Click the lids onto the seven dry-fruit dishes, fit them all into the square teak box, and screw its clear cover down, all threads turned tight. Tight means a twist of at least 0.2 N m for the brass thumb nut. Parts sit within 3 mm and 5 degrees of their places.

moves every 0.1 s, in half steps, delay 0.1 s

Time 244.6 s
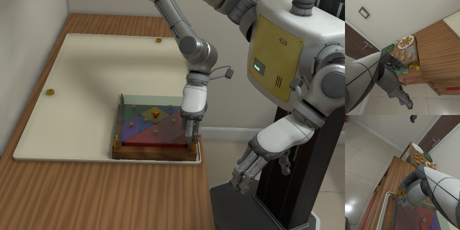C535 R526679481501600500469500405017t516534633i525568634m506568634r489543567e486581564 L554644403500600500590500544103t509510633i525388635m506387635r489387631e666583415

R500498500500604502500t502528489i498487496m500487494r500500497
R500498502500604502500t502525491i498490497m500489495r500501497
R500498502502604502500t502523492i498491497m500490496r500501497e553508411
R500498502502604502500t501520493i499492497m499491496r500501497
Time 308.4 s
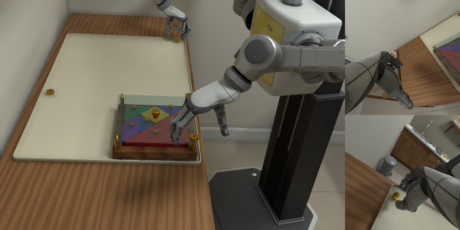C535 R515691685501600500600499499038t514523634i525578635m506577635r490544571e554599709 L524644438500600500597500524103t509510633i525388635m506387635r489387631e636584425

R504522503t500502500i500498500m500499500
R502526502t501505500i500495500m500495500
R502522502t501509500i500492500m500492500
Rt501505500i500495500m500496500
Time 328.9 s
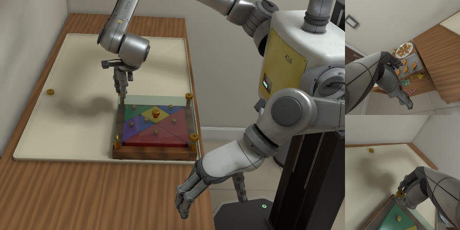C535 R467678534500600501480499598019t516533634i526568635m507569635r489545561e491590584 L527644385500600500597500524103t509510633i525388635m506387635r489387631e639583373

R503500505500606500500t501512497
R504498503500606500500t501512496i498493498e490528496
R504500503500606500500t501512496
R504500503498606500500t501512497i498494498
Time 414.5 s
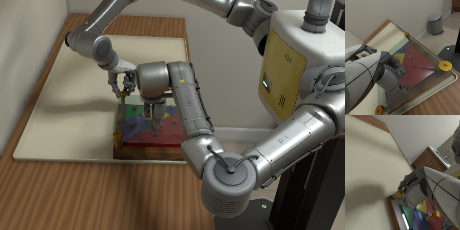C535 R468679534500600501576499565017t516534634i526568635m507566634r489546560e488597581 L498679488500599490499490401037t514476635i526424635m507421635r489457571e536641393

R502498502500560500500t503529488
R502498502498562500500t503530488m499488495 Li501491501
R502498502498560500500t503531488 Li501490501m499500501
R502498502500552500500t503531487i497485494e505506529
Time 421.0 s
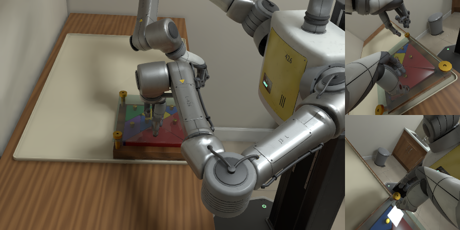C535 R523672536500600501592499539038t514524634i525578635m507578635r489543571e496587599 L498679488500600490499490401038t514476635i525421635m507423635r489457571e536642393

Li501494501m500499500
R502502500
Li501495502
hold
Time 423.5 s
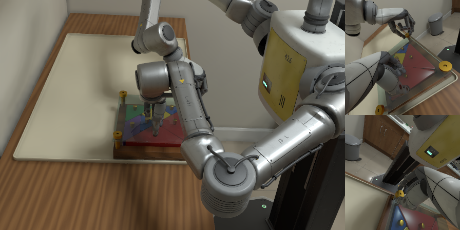C535 R524679536501600500599499483016t516533633i526566634m507565633r489545561e501593613 L498679488500600490499490400038t514476635i526422636m507422635r489457571e536642393

R505498505500566500500t504535484m498488494
R506498503500564500500t504535485
R506498501498566500500t504535485i498486495
R502498498498564500500t504536484i498486495m500485493e544490544 Li500496501
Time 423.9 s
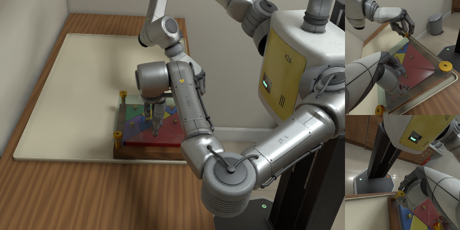C535 R525679537500600500580500440016t516533633i525565634m506567633r489547560e509593625 L498679489500600490499490401038t514476635i526423635m507422635r489457571e536642393

R502498498500556500500t504537483m500484493
R502498498500542500500t504537483
R502498498500524500500t504536483m500483492
R501498496500510500500t502528489i498490496m500487494
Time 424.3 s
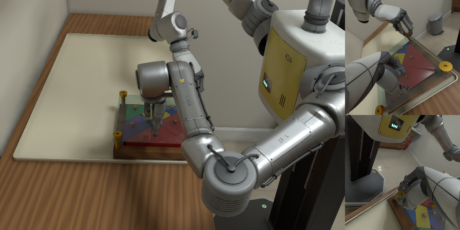C535 R525679537500600499550499414016t516534633i525564634m506568634r489547560e517590633 L498679489500599490499490401038t514476635i525423635m507422635r489457571e536642393

R501498496t501510497i499496499m500495498 Li500495501
Rt500499500i500501500m499500500
Rm500501500
Ri500501500m500501500
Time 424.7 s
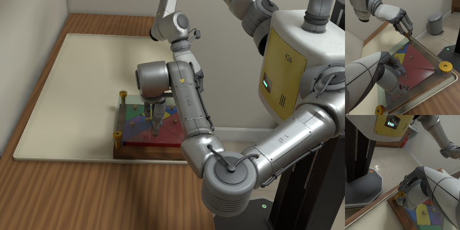C535 R525679537500600499547499412018t516532633i526565634m506568634r489547560e518590633 L498679489500599490499490401038t514476635i525423635m507422635r489457571e536642393

R500498498t500500499i500501500m500501500
Rt500499500i500503500m500503500
Rt499494499i499509500m500507500r500499503
Rt498490501i500513501m501509501r500497507
Rt499493501i500509501
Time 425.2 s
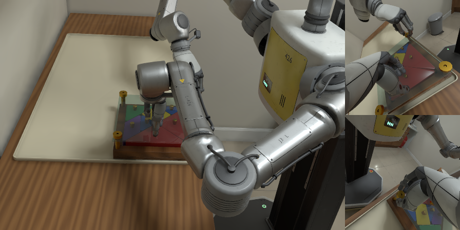C535 R525679537500600499546499411026t515529633i526570634m506572634r489547561e518590633 L498679488500599490499490401038t514476635i525422635m507422635r489457571e536642393

Rt499497501m501503501r500498507
R502488500t500502500i500499500m500500501 L503506496
R502472500m500499500r500500504 L503496496i501495502
R502462498500496500500 L503482496
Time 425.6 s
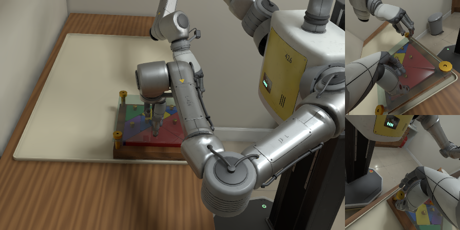C535 R525678537500600499546499411040t514522634i526578635m507579635r489544569e519590633 L498679488500599490499490401038t514476635i525422635m507422635r489457571e536641393

R500462498500490500500 L502466498
R498468498500482500500 L500456498500496502500i500503499
R496476497500474498500 L493458495500488502500i499505498
R497484495500468498500 L483466491502480502500
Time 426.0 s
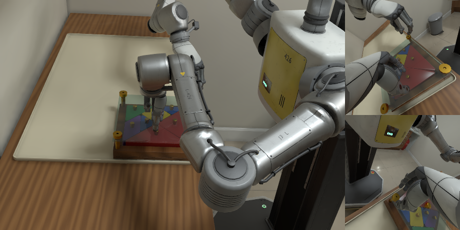C535 R524670537500600499553499415037t514524634i526578635m507578635r489544571e521588634 L498673488500599489500489401040t514476635i526418637m507422635r489457571e535637393

R495490495502464500500 L475476490504472503500
R495494495502462500500 L471484489504466503500
R495494495500462498500 L470488487506464503500
R494496497500462498500e468498462 L468492487505462505500
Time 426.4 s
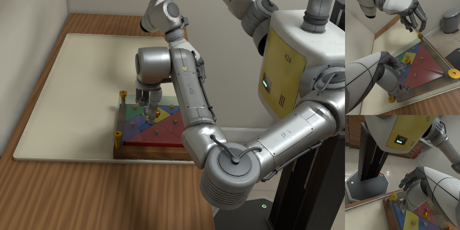C535 R523668536501600500574499432037t514524634i526577635m507578635r489544571e515588629 L492667486500600490520490402038t514476635i525422635m507422635r489457571e536634391

R494498497500462500500 L468496487503462505500
R494500497502462500500 L470498487504462503500
R495500495502462498500 L468498487506462503500
R495500495500462498500 L468500487503462505500
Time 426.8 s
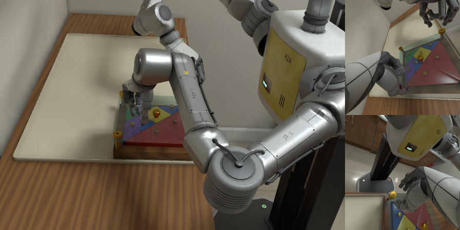C535 R521667536502600500590498456037t514524634i526577635m507578635r489544571e509588621 L485666484501600494547494412038t514476635i525422635m507422635r489457571e537635390

R494500497500462500500 L467502489503462505500
R494500497500464500500 L469504489504464503500
R494498497500462500500 L469508489504464501500
R494498497500462500500e477496454 L471512489504466503500
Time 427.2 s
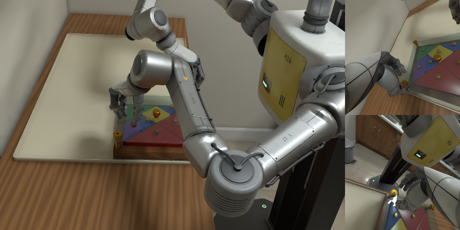C535 R519667535503600501599497484037t514524634i526577635m507578635r489544571e503588613 L477667481500600497571498429038t514476635i525422635m507422635r489457571e537638390

R494500497502462498500 L475516490504470503500
R495500495502462498500 L483520491502478502500
R495500495500462500500 L490524496502486500500
R494498497500462500500 L498520500
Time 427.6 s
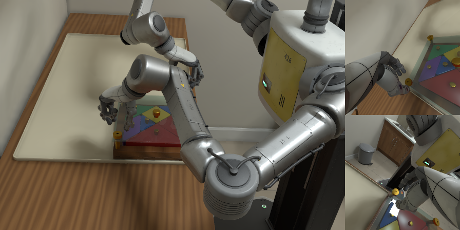C535 R517667534504600502599496513037t514524634i526577635m507578635r489544571e498588604 L471671479500600500585500447038t514476635i525422635m507422635r489457571e537642391

R494498499500462500500
R496498497500462498500
R496498497500462498500
R494500497500464500500
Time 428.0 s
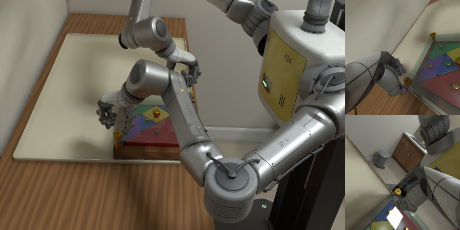C535 R516667534504600502591495542037t514524634i526577635m507578635r489544571e495588596 L470673479500600500586500449038t514476635i525422635m507422635r489457571e537644392

R494500497500462500500e490498464
R494498497500462498500
R494498497500462498500
R494500497498462500500
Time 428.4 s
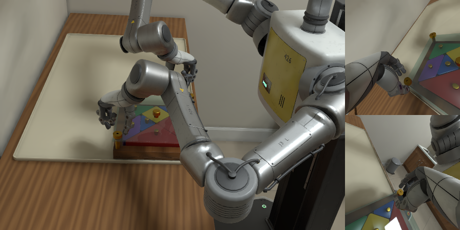C535 R514667533505600503575494566037t514524634i526577635m507578635r489544571e493588589 L470673479500600500586500449038t514476635i525422635m507422635r489457571e537644392

R494498497498462500500
R494498499500462500500e497492471
R494498497500462500500
R496498497498462498500
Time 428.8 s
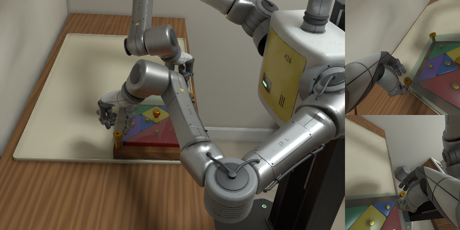C535 R512667533505600504553494585037t514524634i526577635m507578635r489544571e492587583 L470673479500600500586500449038t514476635i525422635m507422635r489457571e537644392

R494500497498462498500
R494500499500462498500
R494498499500462500500e504486478
R494498497498462500500e510468477 Le498494500
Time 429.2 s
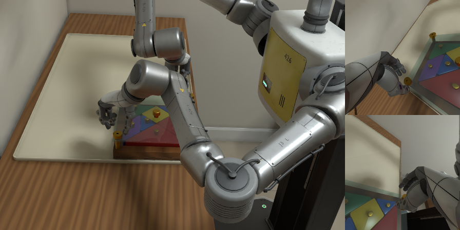C535 R511667532506600504526494596037t514524634i526577635m507578635r489544571e491587579 L470673479500600500586500449038t514476635i525422635m507422635r489457571e537644392

R496498497498462498500
R494498497498462498500e506486487
R494500499498464498500
R494498499498464500500e508482491
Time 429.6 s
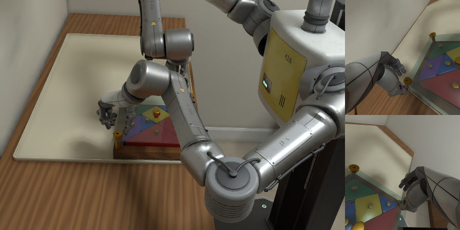C535 R509667531506600505496496600037t514524634i526577635m507578635r489544571e493581575 L471673479500600500586500449038t514476635i525422635m507422635r489457571e537643391

R494498497498462500500e512470486
R496498497498462498500
R494498499498462498500e508486501
R492498499498462498500
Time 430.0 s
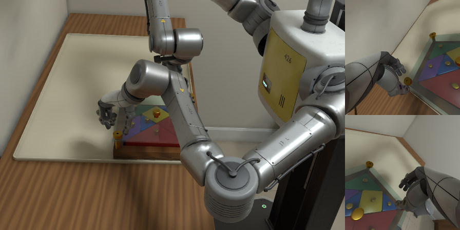C535 R507667531506600505468497595037t514524634i526577635m507578635r489544571e495577574 L471673479500600500586500449038t514476635i525422635m507422635r489457571e537643391

R494498499498462500500
R496498499498462500500
R494498499498462498500
R494498497498464498500
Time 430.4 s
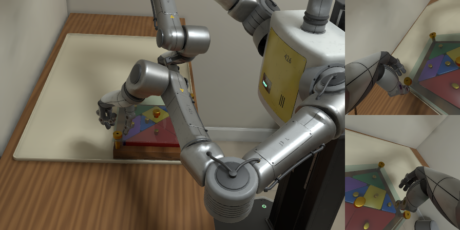C535 R505667531506600506442499581037t514524634i526577635m507578635r489544571e497575575 L470673479500600500586500449038t514476635i525422635m507422635r489457571e537643391

R494498499496464497500
R494500499496462497500
R494500499498462498500
R494498497498462498500e507494530
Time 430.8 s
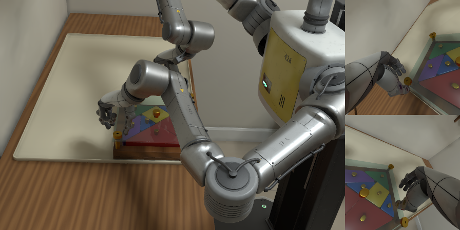C535 R504667530507600506421502561037t514524634i526577635m507578635r489544571e497574581 L470673479500600500586500449038t514476635i525422635m507422635r489457571e537643391

R494498497496462497500
R494498499496462497500
R494498499496462497500e504516547
R494498499496462497500
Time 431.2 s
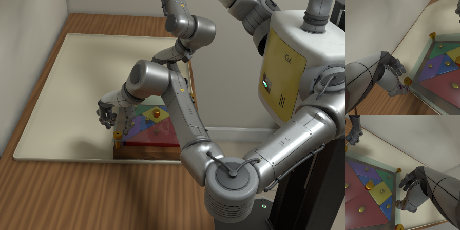C535 R502667529507600506407505536037t514524634i526577635m507578635r489544571e499574588 L470673479500600500586500449038t514476635i525422635m507422635r489457571e537643391

R494498499496464497500
R494498497496464497500
R494498497496462497500
R494500499496462497500
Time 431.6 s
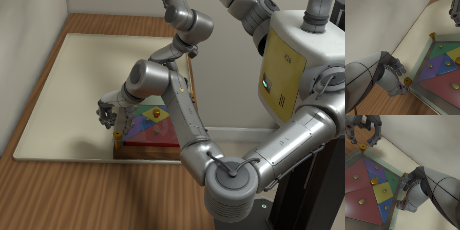C535 R500667529508599506401507508037t514524634i526577635m507578635r489544571e501576598 L470673479500600500586500449038t514476635i525422635m507422635r489457571e537643391

R494500499496462497500
R494500497496462497500
R494502497496464497500e517510543
R494504499496464497500
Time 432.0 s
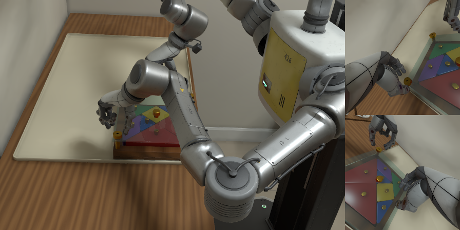C535 R498668528508599507403509478037t514524634i526577635m507578635r489544571e505579609 L470673479500600500586500449038t514476635i525422635m507422635r489457571e537643391

R494508497496462497500
R496514497494464497500
R496520499496470497500
R496524499498480498500
